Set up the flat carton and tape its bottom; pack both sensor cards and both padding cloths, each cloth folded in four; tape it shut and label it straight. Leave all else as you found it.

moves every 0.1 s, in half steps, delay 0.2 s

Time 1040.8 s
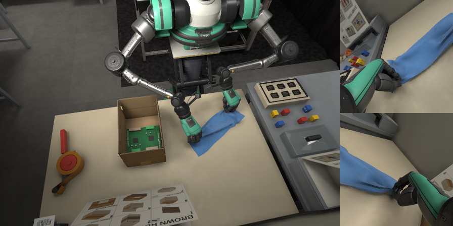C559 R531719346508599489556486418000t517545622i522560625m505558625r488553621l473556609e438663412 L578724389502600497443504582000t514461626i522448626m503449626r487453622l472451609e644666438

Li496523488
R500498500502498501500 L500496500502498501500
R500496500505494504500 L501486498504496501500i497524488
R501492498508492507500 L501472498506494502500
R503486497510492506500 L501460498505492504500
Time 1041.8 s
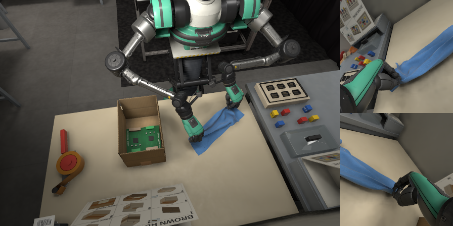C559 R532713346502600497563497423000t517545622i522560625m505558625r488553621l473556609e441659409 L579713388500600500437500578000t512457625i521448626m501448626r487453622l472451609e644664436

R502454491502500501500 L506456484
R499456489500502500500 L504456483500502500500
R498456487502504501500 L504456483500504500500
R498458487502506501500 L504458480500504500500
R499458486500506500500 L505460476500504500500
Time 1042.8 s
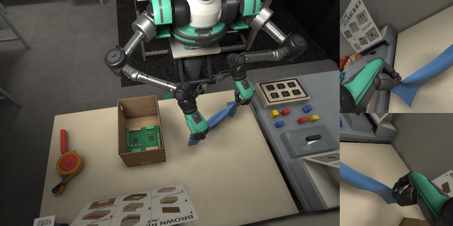C559 R531692340500600500560500420000t517545622i522560625m505558624r488553621l473556609e444651403 L582691378500600501440499580000t512457625i521448626m501448626r487453622l472451609e644655432

R501466477500506500500 L509468465500506500500
R501468477500506500500 L509468465498506499500
R501470477500506500500 L509470465498506499500
R501472477 L509472468500506500500e501480493
R501476480500504500500 L508476470499506502500
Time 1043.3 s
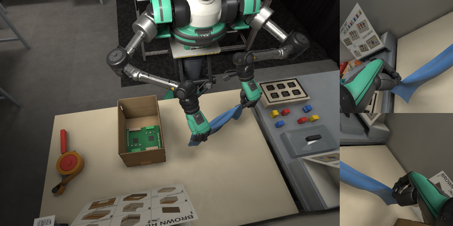C559 R532683334500600500556500417000t517545622i522560625m505558624r488553621l473556609e447648400 L584683369500600501444500583000t512457625i521448626m501448626r487453622l472451609e644651430

R502480483498504499500 L508482475
R501484487498504499500 L506488481500502500500
R501492493 L502492489500502500500
hold
hold
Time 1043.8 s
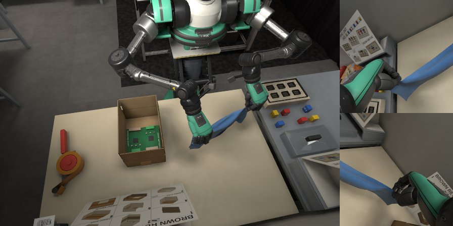C559 R532678329500600500553500415000t517545622i522560625m505558624r488553621l473556609e450647398 L586678363500600501447499585000t512457625i521448626m501448626r487453622l472451609e644647429

hold
hold
hold
hold
hold
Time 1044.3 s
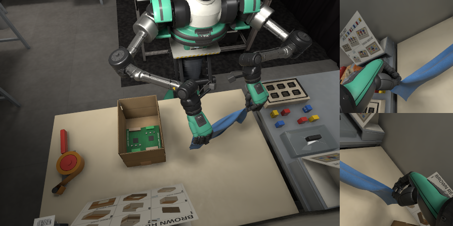C559 R532678329500600500553500415000t517545622i522560625m505558624r488553621l473556609e450647398 L586678362500600501447499585000t512457625i521448626m501448626r487453622l472451609e643647428

hold
hold
hold
hold
hold
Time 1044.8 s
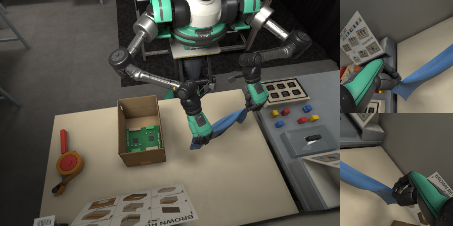C559 R532678329500600500553500415000t517545622i522560625m505558624r488553621l473556609e450647398 L586678362500600501447499585000t512457625i521448626m501448626r487453622l472451609e644647428

hold
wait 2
R497500497 L503498503
R494500498 L506498505
R493500496502500501500 L508496507498500499500
R493500496 L508496507
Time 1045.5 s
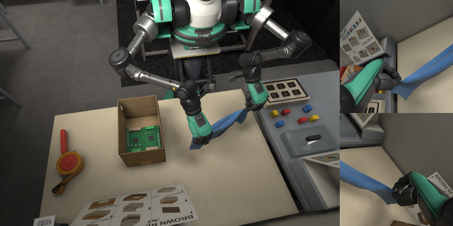C559 R532678329500600500553500415000t517545622i522560625m505558624r488553621l473556609e450647398 L586678362500600501447499585000t512457625i521448626m501448626r487453622l472451609e644647429

hold
hold
hold
hold
hold
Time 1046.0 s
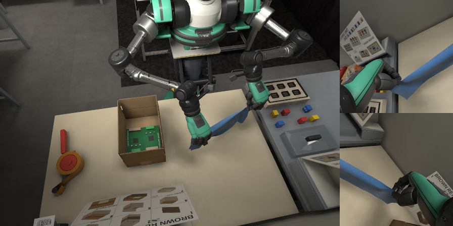C559 R531678328500600500553500415000t517545622i522559625m505558625r488553621l473556609e450646398 L587677363500600500447500585000t512457625i521448626m501448626r487453622l472451609e645647430

hold
hold
hold
hold
hold
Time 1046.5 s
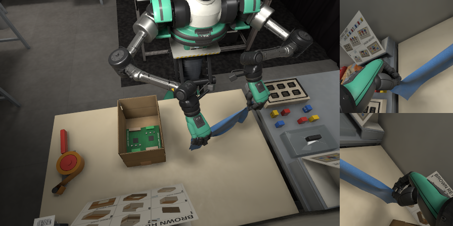C559 R531678328500600500553500415000t517545622i522559625m505558625r488553621l473556609e450647398 L587677363500600500447500585000t512457625i521448626m501448626r487453622l472451609e645647430

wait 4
R498496499 L496496502500498500500
R498494496500498500500 L492494503
R497492495500496500500 L489492504500496500500
R497492495500494500500 L489492504500496500500
hold
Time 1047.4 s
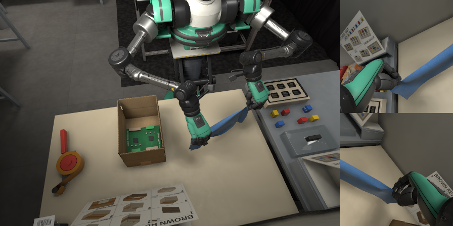C559 R530678328500600500553500415000t517545622i522559625m505558625r488553621l473556609e450646398 L587677364500600500446500584000t512457625i521448626m501448626r487453622l472451609e644647429

L497498500
hold
hold
hold
hold
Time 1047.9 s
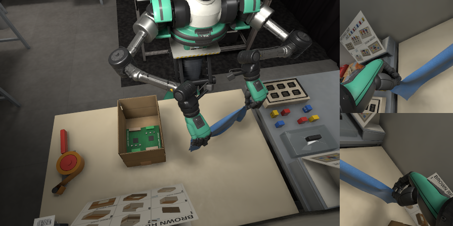C559 R530677327500600500555500417000t517545622i522559625m505558624r488553621l473556609e450646398 L585676364500600500445500583000t512457625i521448626m501448626r487453622l472451609e643647428

B499499502
B498494509
B495487519
B492480531
R494498500498500499500 B489474541
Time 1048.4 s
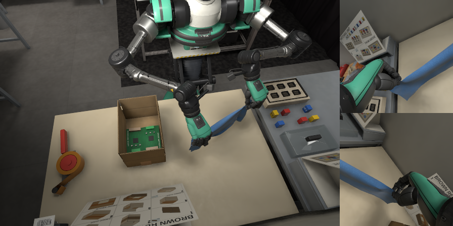C559 R531677327500600500556501417000t517545622i522559625m505558624r488553621l473556609e450646397 L586676364500600500444500583000t512457625i521448626m501448626r487453622l472451609e642647429

B487467551
B485461559
B483456567
B482453572
R497500500 B482450576
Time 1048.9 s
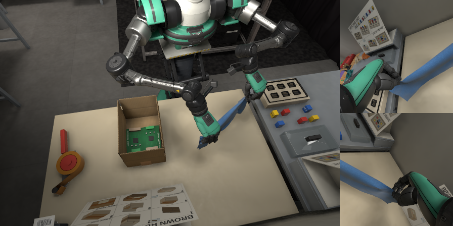C559 R540677331500600500568500427000t518545622i522560625m505558624r488553621l473556609e449646387 L588676376500600500432500573000t512457625i521448626m501448626r487453622l472451609e634647449

B482448578
B481448580
Rm500489496 L498500499 B481449579
B482450576
Rl500499500 B483453571
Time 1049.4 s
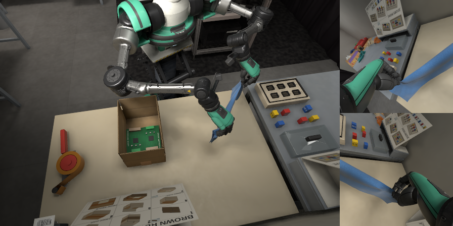C559 R553677340500600500586500448000t518545622i522560625m505558624r488553621l473556609e450646370 L587676397500600500414500552000t512457625i521448626m501448626r487453622l472451609e612647479

Ri498478491 B484458565
Rm500490495 B485463557
Rt503531482 B487468549
B489474539
B492481529
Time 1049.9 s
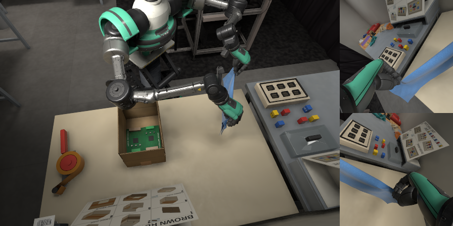C559 R562677351500600500596500471000t516545622i516560625m504556625r488553621l473555609e456646355 L581676415500600500404500529000t513456625i521448626m501449626r487453622l472451609e585647501

Rr500499500 B495489517
Ri504477491
Rm501490495l500499500
hold
Ri504477490
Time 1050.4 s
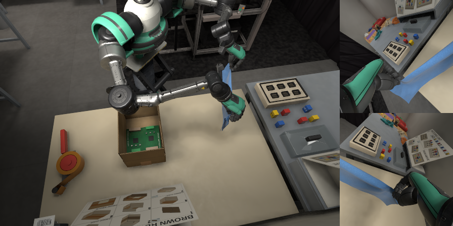C559 R565677356500600500598500480000t516545622i516560625m504556625r488552622l473555609e458646350 L578676421500600500402500520000t513456625i521448626m501449626r487453622l472451609e574647507

hold
hold
Rt501531481m500489495
hold
hold
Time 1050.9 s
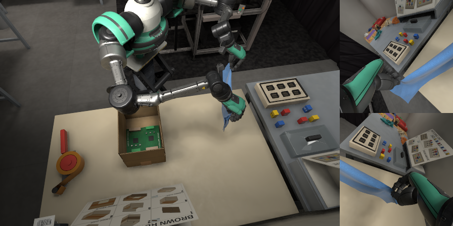C559 R565677356500600500598500480000t521545622i524560626m505556625r488552621l473554609e458646350 L578676421500600500402500520000t513456625i521448626m501449626r487453622l472451609e574647507

Rt500532481
hold
Rr500499500
hold
hold
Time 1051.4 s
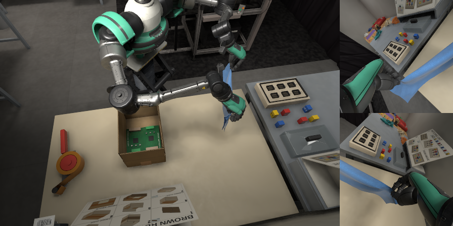C559 R565677356500600500598500480000t521545622i524560626m504556625r488552621l473554609e458646350 L578676421500600500402500521000t513456625i521448626m501449626r487453622l472451609e574647507

hold
hold
hold
hold
hold
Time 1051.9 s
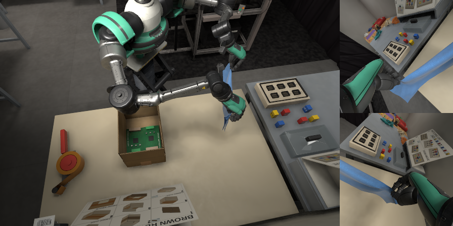C559 R565677356500600500598500480000t521545622i524560626m504556625r488551621l473554609e458646350 L578676421500600500402500521000t513456625i521448626m501449626r487453622l472451609e574647507

R497502497500496500500 L487502499500496500500
R493504496500492500500 L474504499500492500500e501492487
R490506494500488500500 L461506496500488500500e501482477
R487506494500484500500 L453506493500484500500e502478470
R484510491500484500500 L449508495500484500500e499480465
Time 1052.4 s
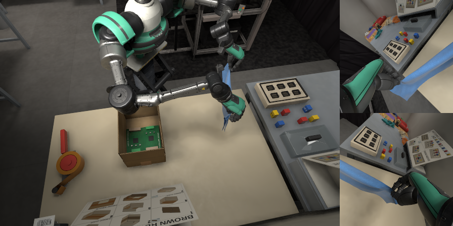C559 R565678356500600500598500482000t521545622i524560626m504556625r488551621l473554609e457646350 L576677421500600500402500518000t513456625i521448626m501449626r487453622l472451609e574646506

R484510491500484500500 L447510494500484500500e499478465
R484510494500484500500 L447510494500484500500e497478463
R481512494500486500500 L449512495500486500500e494482461
R478512494500486500500 L450512494500486500500e493476459
R477514493502488501500 L448512492502486501500e491468455
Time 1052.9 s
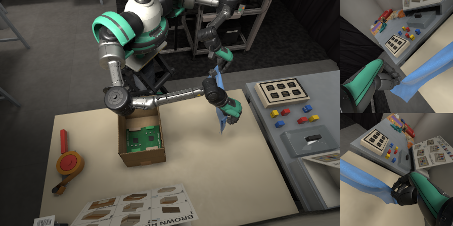C559 R561680354500600500600500496000t521545622i524560626m504556625r488551621l473554609e453648349 L563679420500600500400500504000t513456625i521448626m501449626r487453622l472451609e574641497

R474514493502488501500 L448512492502488501500e490468457
R473514495500490500500 L451514492500490500500e487474457
R471514494500492500500 L451514492500492500500e486480458
R470516495500492500500 L448516492500492500500e484484457
R468518494500492500500 L448516492500492500500e481488455
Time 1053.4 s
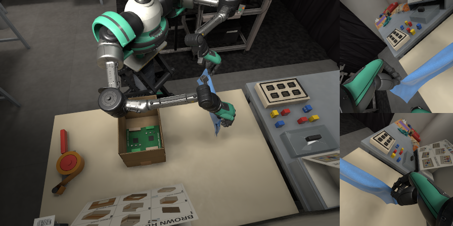C559 R555684352500600500600500507000t522545622i524560626m504555625r488551621l473554609e447649349 L550683418500600500400500492000t513456625i522448626m501449626r487453622l472451609e572634487

R468520494500492500500 L451518492500492500500e481490457
R467520495502492501500 L451520492502494501500e480488459
R466518494502494501500 L453518491500496503500e476484458
R467518495500496500500 L457518492500496500500e478476465
R470518495 L463516494e478476468
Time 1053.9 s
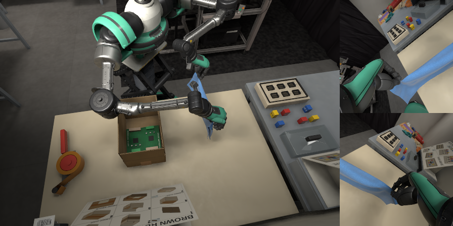C559 R546689351500600500599500514000t522545622i524560626m504555625r488551621l473554609e439650348 L537688416501600500401501486000t513456625i522448626m501449626r487453622l472451609e567631475

R476512497500498500500 L471512496500498500500e483480477
R481512497 L480510499e489488485
R493502499 L491502498e492492491
Le498494499
hold
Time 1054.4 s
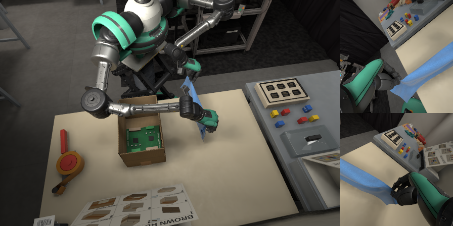C559 R539692350500600500599500517000t522545622i524560626m504555625r488551621l473554609e432649348 L528691415501600500401501483000t513456625i522448626m501449626r487453622l472451609e561625468

R500498500
hold
hold
hold
L498500499
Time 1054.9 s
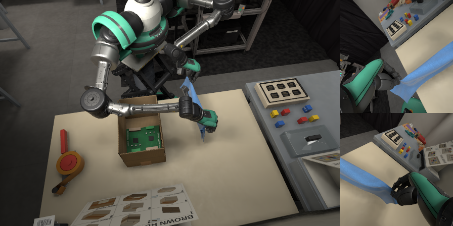C559 R539693350500600500599500517000t522545622i524560626m504555625r488551621l473554609e432649348 L528692415500600500401500483000t513456625i522448626m501449626r487453622l472451609e561625467

hold
hold
hold
hold
hold
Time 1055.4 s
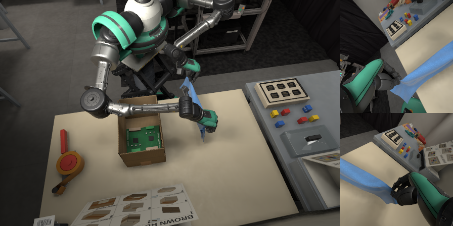C559 R539693350500600500599500517000t522545622i524560626m504555625r488551621l473554609e432649348 L528692414500600500401500484000t513456625i522448626m501449626r487453622l472451609e561625467

hold
hold
hold
R507504501499500502500 L507504501499498502500
R516510500 L517510502499498504500e506492511
R527518500499500504500 L527518502499500504500e510480519
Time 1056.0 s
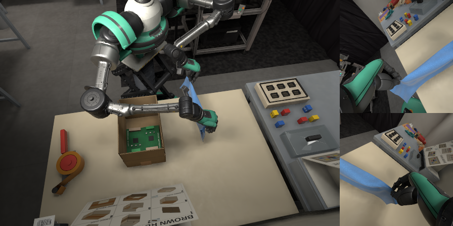C559 R539693350500600500599500517000t522545622i524560626m504555625r488551621l473554609e432649348 L528692414500600500401500483000t513456625i522448626m501449626r487453622l472451609e561625467

R533522499499500507500 L533522505498500506500e515486526
R536520502498500509500 L536520505498500509500
R534526506498500509500 L536524507499500510500
R534522506496500510500 L536522507498500511500
R536522507497500513500 L536524507497500513500
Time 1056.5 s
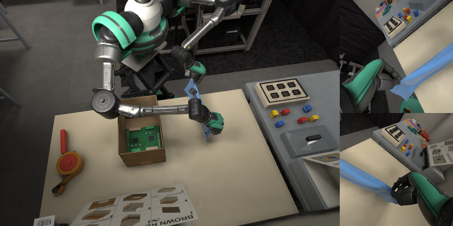C559 R546698350494600499598506517000t522545622i524560626m504555625r488551621l473554609e441652349 L535697415494600499402494483000t513456625i522448626m501449626r487453622l472451609e564623472

R536522507497500513500 L536522507497500513500
R536524507498500511500 L535524509498500511500
R534524506498500511500 L535526509498500509500
R532524506496500510500 L533526508498498509500
R532526506498500509500 L532526506498498509500
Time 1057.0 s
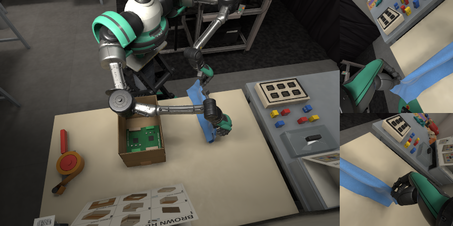C559 R555704351484599497597517517000t522545622i524560626m504555625r488551621l473554609e455654351 L544703417483599497403483483000t513455624i522447626m501448626r487453622l472451609e570627482

R532526506498500509500 L532526506498500509500e512524532
R532526506498500509500 L533526508498500509500
R532526506498500506500 L533526508498500509500
R532526506498500506500 L532526506499500507500
R530526505498500506500 L530528505499500507500
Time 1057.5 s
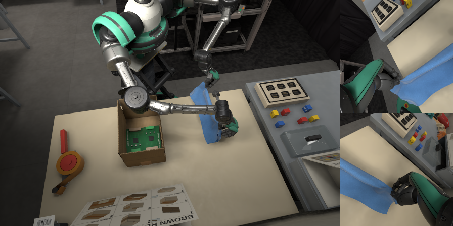C559 R563711353475597496595526517000t522545622i524560626m504555625r488551621l473554609e468655356 L552710418475597495405475483000t513455624i522447626m501448626r487453622l472451609e573632490

R527524505499500504500 L527526505
R524522505499500504500 L526520507499500504500
R520516504 L517516504m504513493
R513510503499500502500 L512512505
hold
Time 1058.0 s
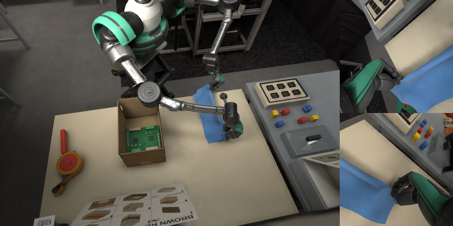C559 R570718354470595495594530516000t522545622i524560626m504555625r488551621l473554609e480656364 L559717419470595495406469484000t513455624i522447626m501448626r487453622l472451609e574636495

R500502500 L502500501
hold
hold
hold
R503500500 L503502500
R504502501 L504506501
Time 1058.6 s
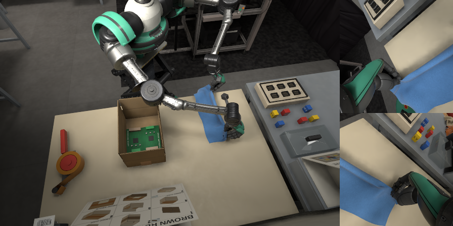C559 R572719354470595495594531516000t522545622i524560626m504555625r488551621l473554609e482656366 L560718420470595495406469484000t513455624i522447626m501448626r487453622l472451609e574636496

R506502502 L504506501
R506502502 L506504502t507461478
R506500500t498523488i496481493m501493497r500502500l499501500 L504502501499500502500t506471485i498519491m503509494r500498500l500497500
R503500500t495505498i497491497m500499499r500505500l499505500 L504502501t503488495i499509496m503505497r500497500l500496500
R504500501t494487502i497503499m500508500r500508499l500508500 L504500501t502507500i500496499m501496499r500489501l499491500
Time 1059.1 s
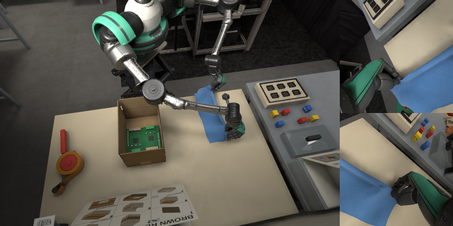C559 R573720354470595495594531516000t522545622i524560626m504555625r488551621l473554609e483656367 L562719420470595495406469484000t513455624i522447626m501448626r487453622l472451609e574637496

Rt494490502i499498499m500504500r500506500l500506500 Lt502504500i500502499m502501499r500496500l500496500
Rt494484502i499505500m500508501r500509500l500507500 L503500500t502509500i499497499m501495499r500493500l500493500
R502498501t498486501i500510501m500510501r500511501l499511500 Lt501514500i499490499m501490500r500492499l501492500
Rt500490500i500510500r500510500l500509500 Lt500517500i500483499m500487500r500486500l500487500
Rm500505500l500507500 Lt500511500i500488500m500489500r500488500l500490500
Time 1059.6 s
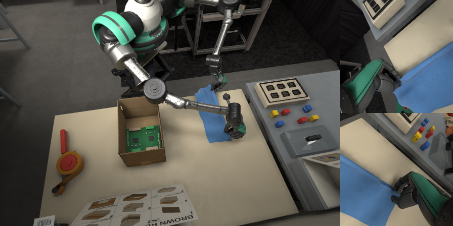C559 R574720354470595495594531516016t514531625i521561625m504562625r488562621l472563609e485656368 L563719420469595494406469484003t515462624i521444625m504444625r487444622l472442609e574637497

Rt501499500 Lt500505500l500492500
Lt500501500
hold
hold
hold
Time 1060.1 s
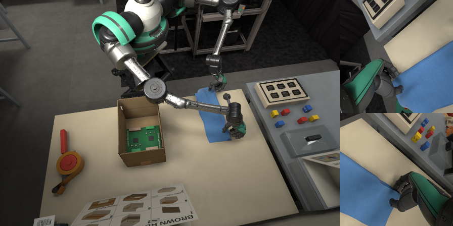C559 R574719354470595495594531516031t515524625i521570625m504569626r488570621l472572610e485656368 L563719420469595494406469484031t515476624i521430625m504431625r487430621l473428610e574637496

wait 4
R506494500t500499500i500501500m500501500r500502500l500501500 L505494504t500501500i500499500m500498500r500499500l500498500
R511488502t500498500i500502500m500503500r500503500l500502500 L512486508501500498500t500503500i500498500m500497500r500497500l500497500
R519480506t500497500i500503500m500503500r500503500l500503500 L518480510i500497500m500497500r500497500l500497500
R522478506t500498500i500502500 L519478511m500498500l500498500
R516472503t500497500i500503500m500503500r500503500l500503500 L516478509501500498500t500503500i500497500m500497500r500497500l500497500
R509472502500502497500i500502500m500502500r500502500 L512480505501502496500e500482503
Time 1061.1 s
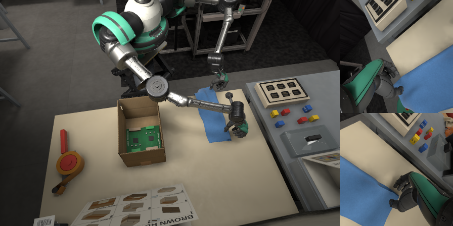C559 R577717355470595495594531516035t515522625i521572625m504572626r488573621l472575610e487654370 L565716421470595495406469484036t515478624i521428625m504428625r487427621l473425610e575636498

R504470498501504493500t500497500i500502500m500502500r500502500 L506482502501504493500
R500470497501504490500m500502500l500502500 L504482501502506491500t500502500i500499500m500498500r500498500l500498500
R497468497502506489500i500501500r500501500 L502484501504506490500i500499500m500499500
R497468497502506489500t500498500i500502500r500502500 L503484500502504489500t500502500i500498500m500499500
R495466496502506489500e474490472 L503486500501504490500m500499500
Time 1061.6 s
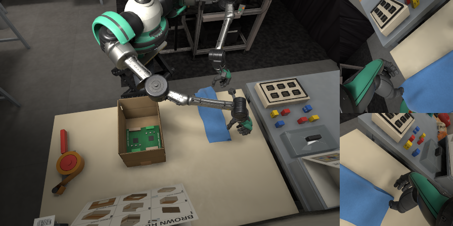C559 R579710355474597496596526514041t515519625i521575625m504575626r488575621l472578610e487652368 L568712422475597497404475486042t515481624i521425625m504425625r487424622l473422610e575632500

R495466496502504491500m500501500l500501500e476490476 L500488500501506490500r500499500l500499500
R495468496502504491500e479492482 L500490500501506490500m500499500
R497474497502504491500 L500492500502504491500
R497478497501504493500 L500492500501504493500
R497486500
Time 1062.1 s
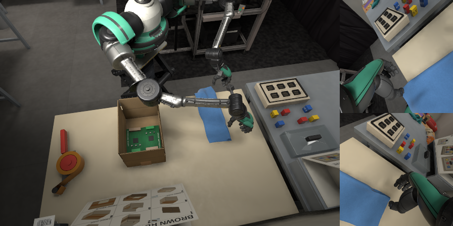C559 R578701354483599498598517510044t515517625i521577625m504577626r488577621l472579610e480651362 L569709422484599498402484490045t515483624i521423625m504423625r487423621l473421610e575630499

hold
hold
R500500500
hold
R497496500 L499498502501500498500t500501500i500499500m500499500r500499500l500499500
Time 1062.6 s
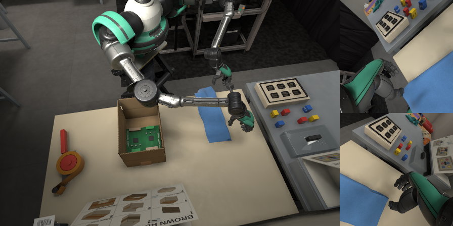C559 R578699354485599499599515508044t515517625i521577625m504577626r488577621l472579610e478650361 L569708422486599499401486492045t515483624i521423625m504423625r487423621l473421610e574629498

R487486497500504497500 L499494502501504496500
R475472492500506494500 L499490502499508492500t500502500i500498500m500499500r500499500l500499500
R461458484501510493500 L499484504499512489500i500499500
R450448481501512493500 L499480507499516486500t500502500i500498500m500499500r500498500l500498500
R445444481501514493500 L502480507499516483500i500499500
R443444483499512492500 L500484506499516483500t500502500i500499500m500498500
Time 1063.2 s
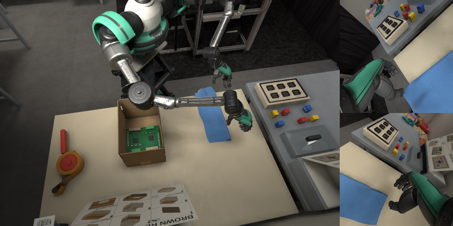C559 R574694352489599499599511504044t515517625i521577625m504577626r488577621l472579610e471650357 L569707423491600499400491497048t515484624i521422625m504422625r487422621l473420610e574628499

R443448480499512492500 L500484506500518484500i500499500
R442450479501514493500 L500484506500518484500i500498500m500498500r500498500l500499500
R440452480501514493500 L500488506500516484500
R439454482501512493500 L502490504498516485500t500502500m500499500l500498500
R438458480501512493500e434480488 L503490503498516485500i500499500m500499500e499486507
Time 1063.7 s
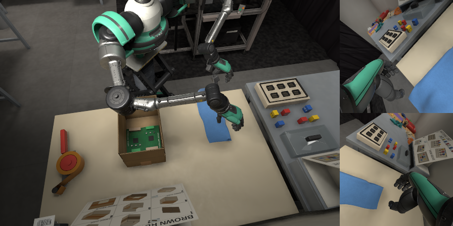C559 R559680347497600500600503492045t515517625i521577625m504577626r488577621l472579610e454647349 L570702425506600499401506512052t515486624i521420625m504420625r487420621l473418610e574625501

R439458479501512496500 L503492503498516485500i500499500m500498500r501499500
R438460480500512497500 L502492501496516483500i500499500l500499500
R436460479500512497500 L500492503495516485500t501502500i500498500r500498500
R435464480500512494500 L502494504495516485500m500499500
R433464479500512494500 L503494503495516485500i500498500m500499500r500498500l500499500
